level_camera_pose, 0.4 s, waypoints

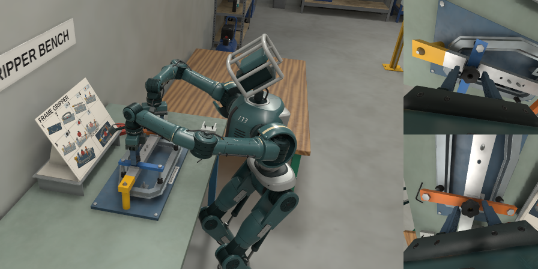R -173 917 1579, 1 100 1, -98 1 -22, 50. L -226 917 1325, 0 100 -1, 8 1 100, 50. Base. Camera 1086, 2 51 86, 100 -5 0
R457729645501600501402501478050 L444729581500600499508501600050 B500500500

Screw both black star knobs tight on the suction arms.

R457729645500600500453500412050 L444729582500600498430501571050
